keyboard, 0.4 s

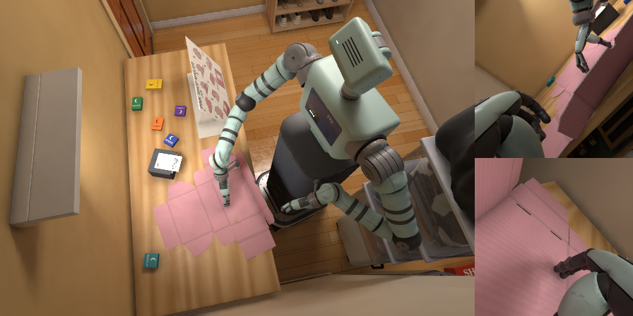R -79 1287 344, -1 100 -3, 10 -3 -99, 81, tips 12 -10 103, 18 89 104, 4 91 105. L 195 1214 254, -31 94 -15, 91 34 24, 31, tips 13 -9 91, 13 -69 91, 5 -37 62. Base. Camera 1300, -2 93 38, 100 2 0

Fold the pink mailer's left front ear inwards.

R> x9 middle 0 -1 0 L> a2 f3 s1
